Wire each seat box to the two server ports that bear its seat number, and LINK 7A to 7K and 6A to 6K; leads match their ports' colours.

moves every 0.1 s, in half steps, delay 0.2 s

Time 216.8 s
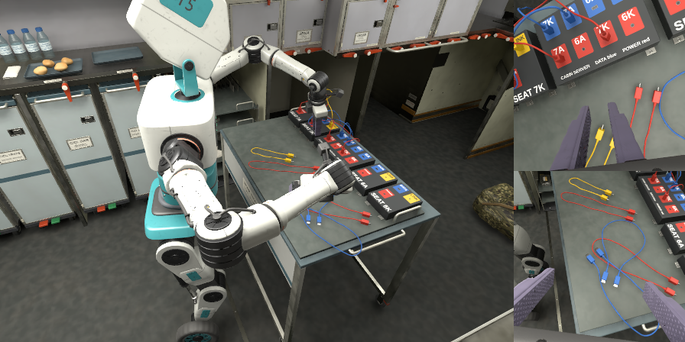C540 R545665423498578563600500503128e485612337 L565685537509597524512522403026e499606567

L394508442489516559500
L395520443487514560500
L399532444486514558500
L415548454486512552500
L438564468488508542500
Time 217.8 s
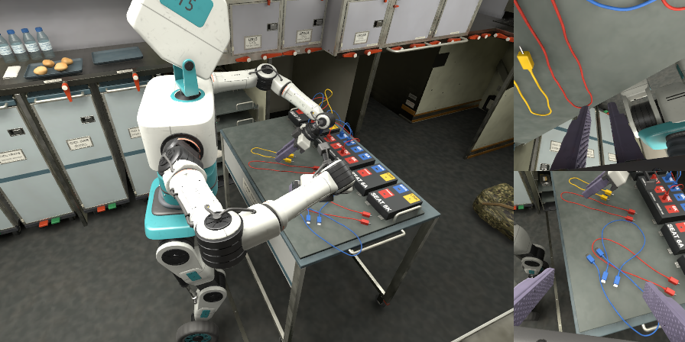C540 R545665423498578563600500503128e485612337 L524703515437576513479500402026e510627549

hold
hold
B500500496
B500500486
B500500472
R499500498 L501498497 B500500459
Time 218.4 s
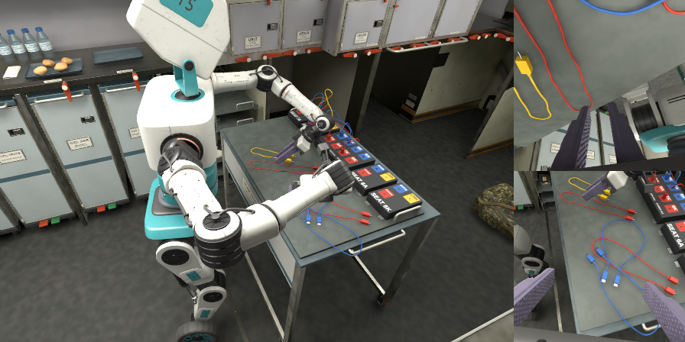C540 R545665422499578563600500502128e485612337 L525705514437577514478500402026e511628549

R498500496 B500500447
B500500437
B500500431
B500500429
B500500429
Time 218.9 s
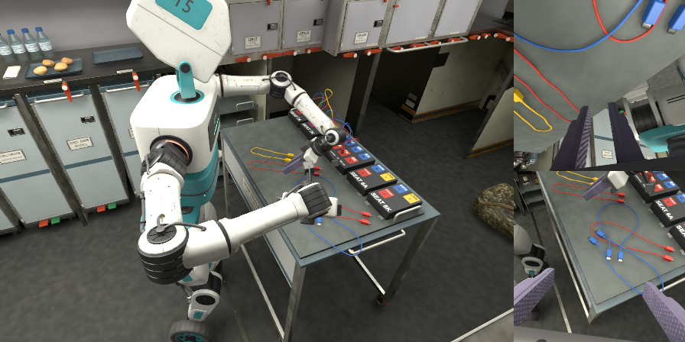C540 R535665401511578562598500483128e462612330 L533704495441577526460500408026e524628534

L500502500 B500500433
B500500439
L500500500 B500500448
B500500460
B500500474
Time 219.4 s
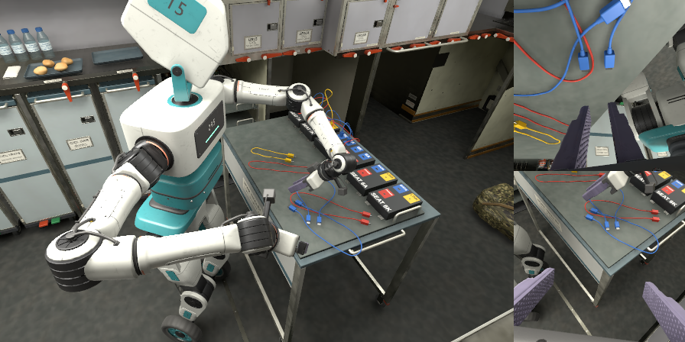C540 R515665377526578557591500458128e426612327 L537705468450577540438500421026e539628507

R503500501 L501500502 B500500488
R503500503 L502500504
hold
hold
hold
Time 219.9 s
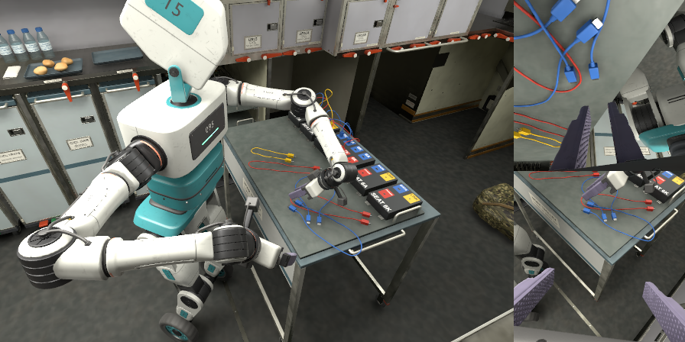C540 R510665372530578555588500452128e414612328 L537704462453577543433500426026e543628498

L502518499
L502536499
L502552499500502500500
L502560499
L502558499
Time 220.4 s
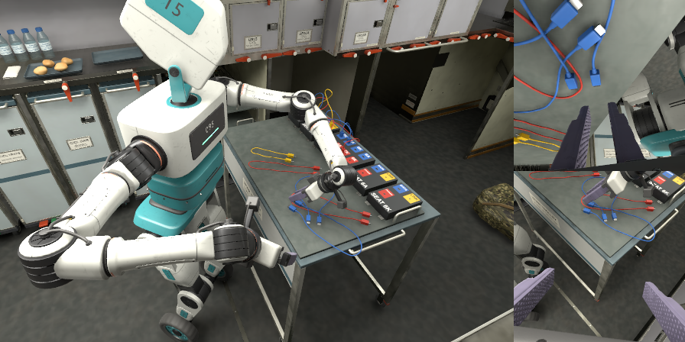C540 R510665372530578555588500452128e415612328 L538710462452577543433500426026e542630498

L502546499
L502532499
L500522500
L500512500
L500504500
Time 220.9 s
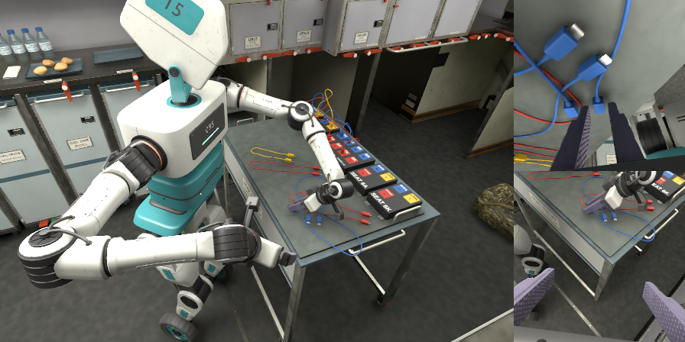C540 R510665372530578555588500452128e415612328 L538722462453577543432500426026e540639494

hold
hold
L500500500500500500474
hold
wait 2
L500494500
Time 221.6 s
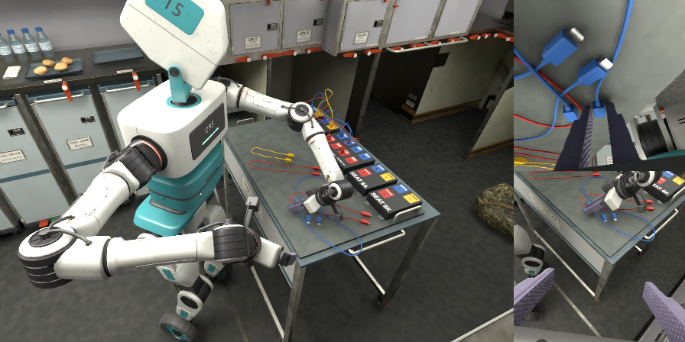C540 R510665372530578555588500452128e415612328 L538723462453577543432500426015e540640493

L500470500
L500442500
L500414500
L503396501
L509386507501498493500e506420524
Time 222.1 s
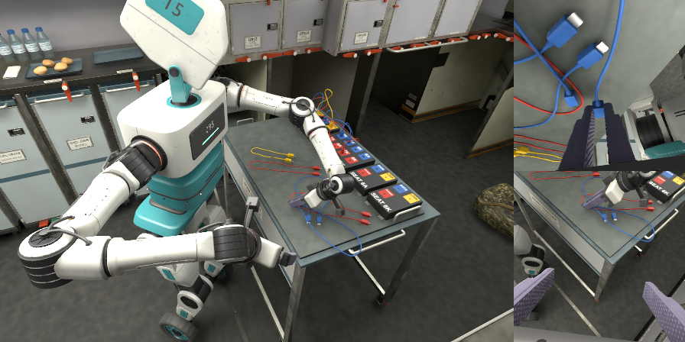C540 R510665372530578555588500452128e415612328 L538714461453577543432500426015e541636495

L521388517503498481500e499398529
L543412538502494460500e495394553
L567440558501490443500
L581470571499486433500
L587492575497486429500e485456591
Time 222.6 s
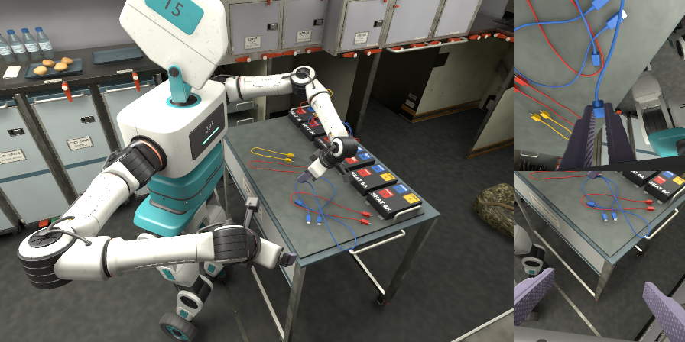C540 R510665372530578555588500452128e415612328 L545687468471586543437516424015e542612505

L590500576495484428500e484474592
L592500576490482428500
L593500577487482431500
L593500579485482435500e482526595
L595498578482482438500e481550598
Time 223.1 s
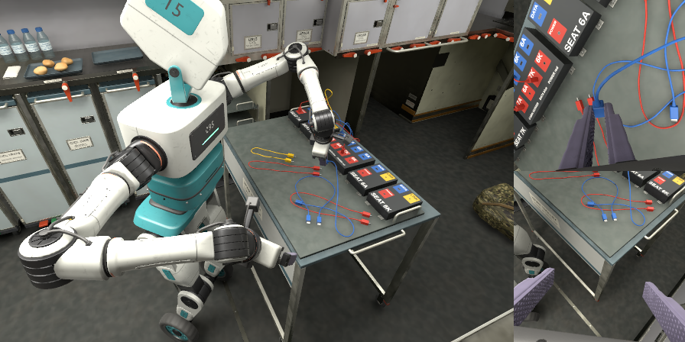C540 R510664372530578555588500452128e415612328 L570685489526589537472544415015e537600530

L596500580482482443500e477564593
L596500580479482448500e471560583
L596500580478482455500e467544569
L594504581476480465500
L593512579475478474500
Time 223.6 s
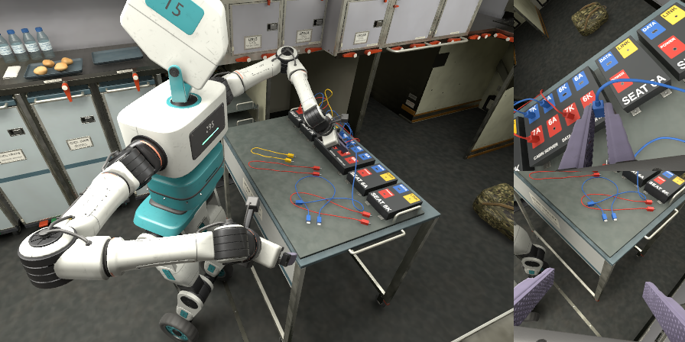C540 R510665372530578555588500452128e415612328 L595685511563571531510532406015e531612556

L593526579477478482500
L589538575477478488500
L571554558479482492500e509518492
L549566542483486492500
L525564522491492495500
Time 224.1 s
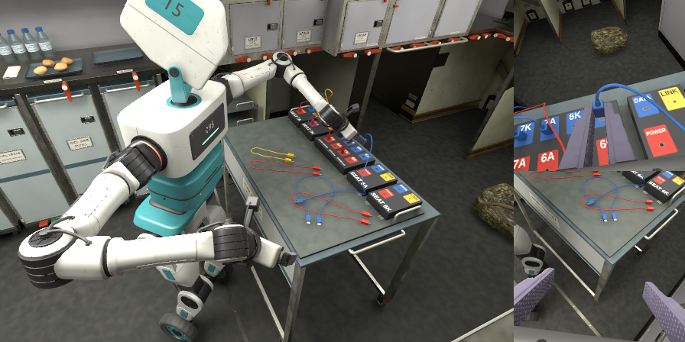C540 R510664372530578555588500452128e415612328 L620692532570565530534507406015e526621565

L509552505
L502528499
L499510498500500500500
hold
hold
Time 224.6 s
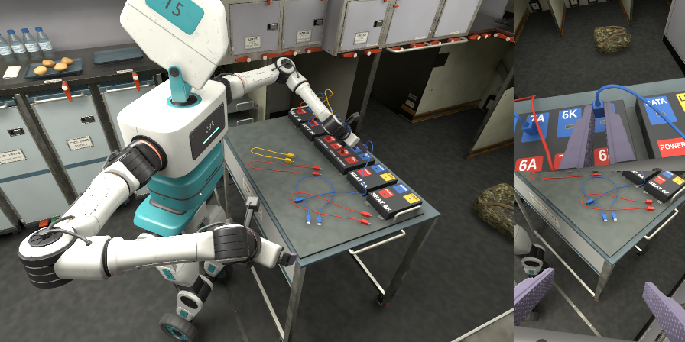C540 R510665372530578555588500452128e415612328 L624705536571564530538500408015e528625562

hold
L503510497
L504520494
L502522495
L501518497
L500512500499498498500
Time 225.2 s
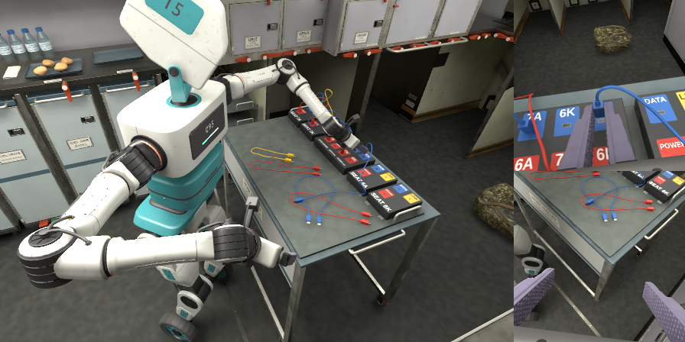C540 R510665372530578555588500452128e415612328 L625707536571564530539500408015e530626560

L500510500
L498514501501500502500
L498522501500500504500
L496534502499500507500e510504487
L494544502500500509500
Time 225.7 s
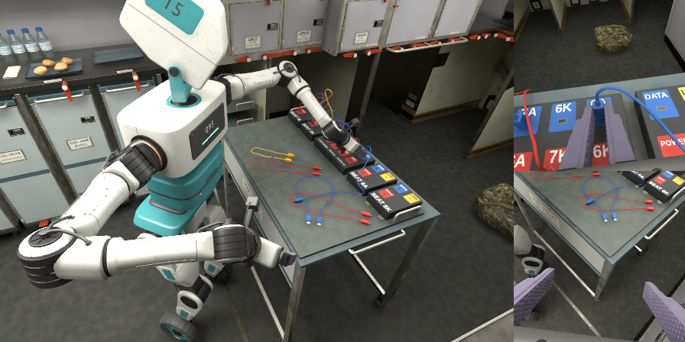C540 R510665372530578555588500452128e415612328 L625710535571564530539500408015e531628559

L493550503500500509500
L491560504499500513500
L491562504
L491558504
L494542502496502511500
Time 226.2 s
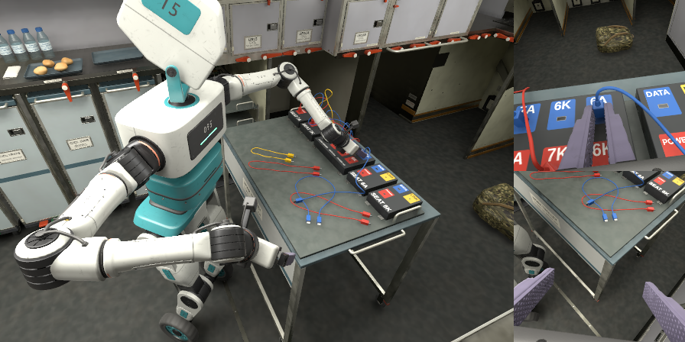C540 R509664372530577555588500452128e415612328 L625712535571563532540501408015e532629557

L496522502496502506500
L500508500497502503500
L502496499498502501500
L502498499
L502502499499502503500
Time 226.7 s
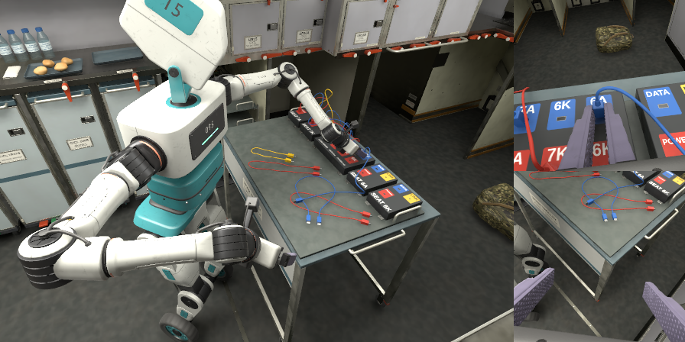C540 R510665372530578555588500452128e415612328 L625712535571563531540500408015e531629558

hold
L500502500500500500500
hold
hold
hold
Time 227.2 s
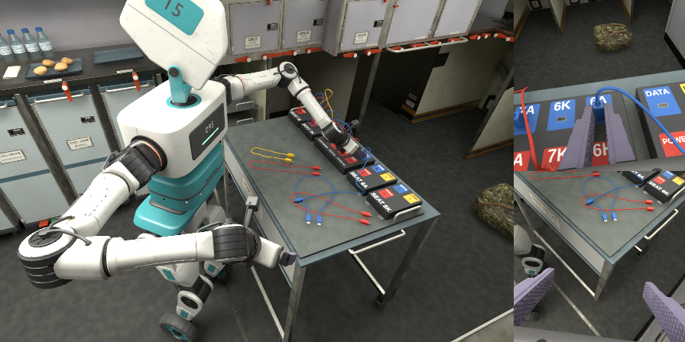C540 R510664372530578555588500452128e415612328 L625712535570564530539500408015e531628558

hold
L500504500
hold
hold
L499504503498500501511
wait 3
L500504500
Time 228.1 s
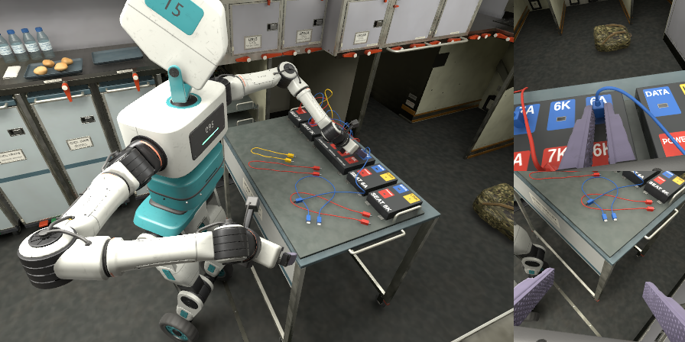C540 R510665372530578555588500452128e415612328 L625712535571564530539500408015e531629559

hold
L489488496
Re500498500 L471468489e489480516
L460442483501500502500
L459418481500500504500
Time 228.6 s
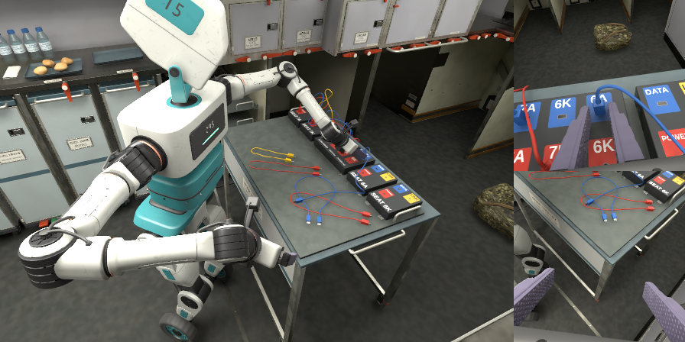C540 R510665372530578555588500452128e415612328 L623711535570565530539500408026e530628559

L453408472497500512500
L443408459492500527500
L430428443490500542500e497458497
L417458429486502552500e512460477
L407482423484502557500e518468470
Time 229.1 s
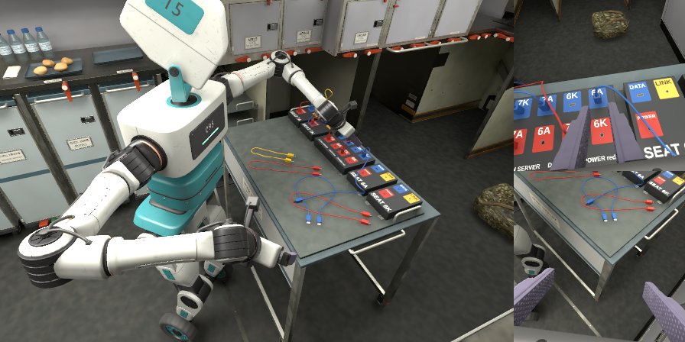C540 R510665372530578555588500452128e415612328 L609689526560575526539501408026e524620566

L404494420482502558500e521476467
L401498419482504558500
L400500417481504561500
L400502417481504561500
L401502419479504562500
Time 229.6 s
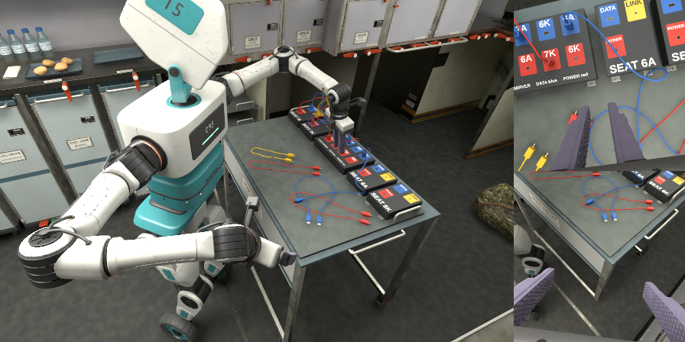C540 R510664372530578555588500452128e415612328 L583685505514598511534505406026e529612559

L404506420478502560500
L405516422478502560500
L409536426479502557500e528540453
L418558431478502555500
L436574447481502546500
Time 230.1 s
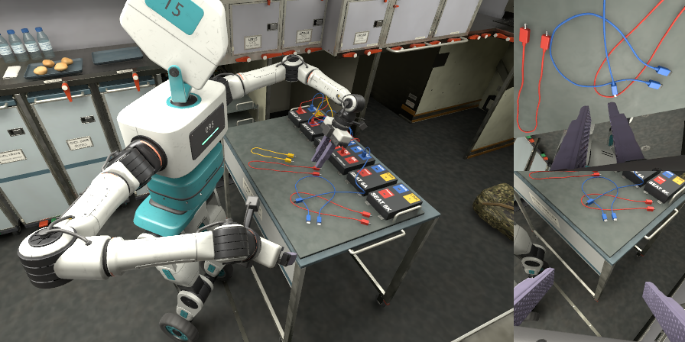C540 R510665372530578555588500452128e415612328 L557687483459591492528504404026e536616547

L460584469488500532500
L482580484492500517500
L495566493
L500542500500500500500
hold
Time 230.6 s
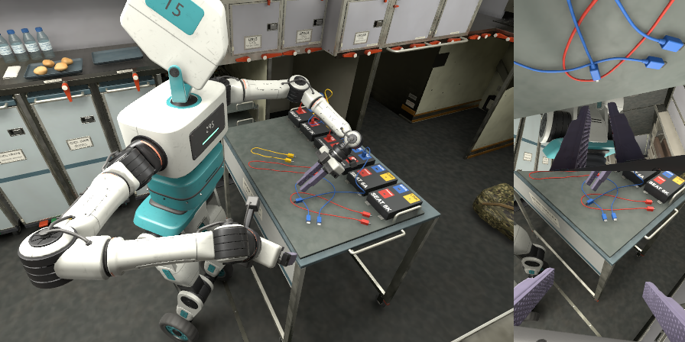C540 R510665372530578555588500452128e415612328 L545708472433572482526500403026e541633536

hold
L500500500
hold
L503510501498496501493
L504524500498488505500
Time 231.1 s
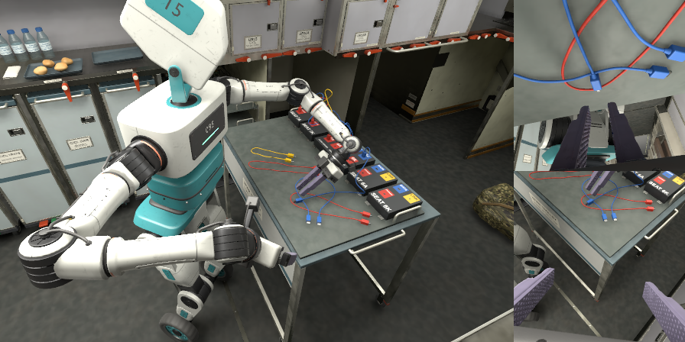C540 R510665372530578555588500452128e415612328 L544712472433572482526500403026e541636535

L503536501498486505500
L500540500499492503500
L500536500
L500528500500500500500
L500518500
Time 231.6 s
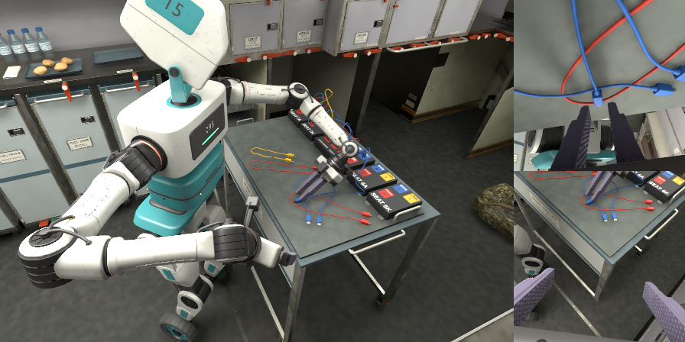C540 R510665372530578555588500452128e415612328 L545719472432569476534500406026e541640535

L500508500
hold
hold
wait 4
L502498499
hold
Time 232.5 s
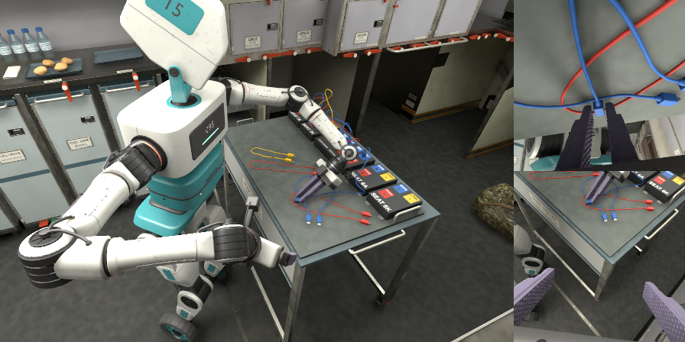C540 R510665372530578555588500452128e415612328 L545723472432570476533500406019e540642533

hold
hold
L500500500500500500481
hold
hold
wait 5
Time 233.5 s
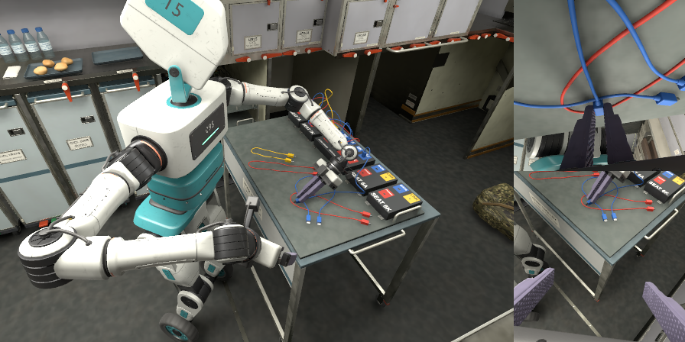C540 R510665372530578555588500452128e415612328 L545722472432570476534500406013e541642533

L498484501
L498456501
L500428500
L502406499e502450519
L503394507498502496500
L505390522493504488500
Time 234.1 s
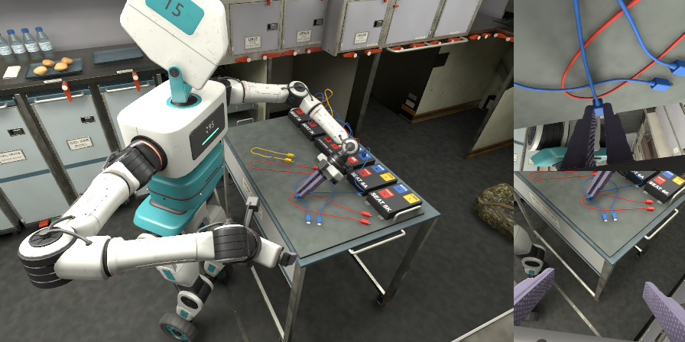C540 R510665372530578555588500452128e415612328 L545714472433570476534500406013e540638537

L511410545486508473500
L522448575480516454500
L527478593475522443500
L528492599477524438500
L530498598480526434500
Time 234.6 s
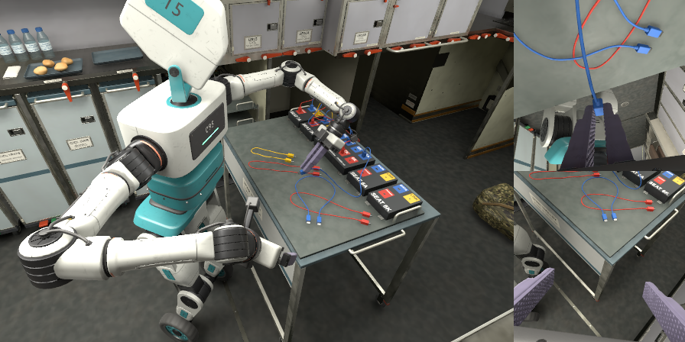C540 R510665372530578555588500452128e415612328 L548689482448581473525484405013e533624555

L529500596484528433500
L527502597488526433500
L529500596491526434500
L528500595495526434500e359534553
L528500595499526433500e355538537
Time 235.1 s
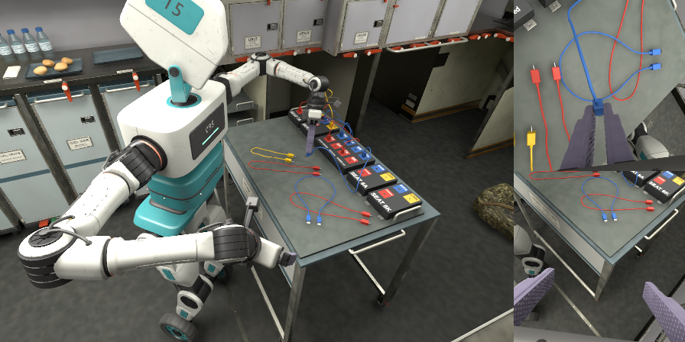C540 R510665372530578555588500452128e415612328 L556688509497593464483464408013e502627584

L525500587502524436500e365538520
L522500575505520441500e380538504
L517500558505514452500
L510502539506510465500
L506502519506506478500
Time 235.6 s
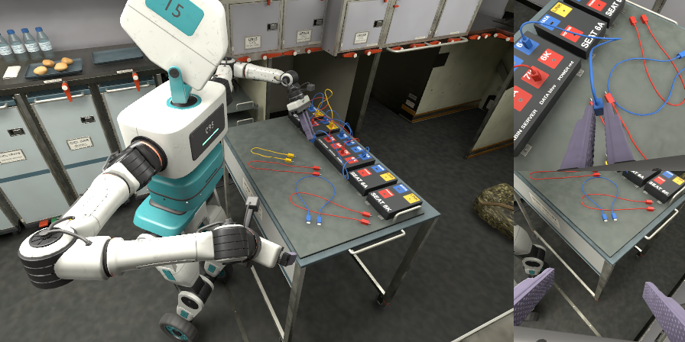C540 R510664372530578555588500452128e415612328 L563688534543580459446487417013e465637592

L503500507
L501500502499500498500
hold
hold
hold
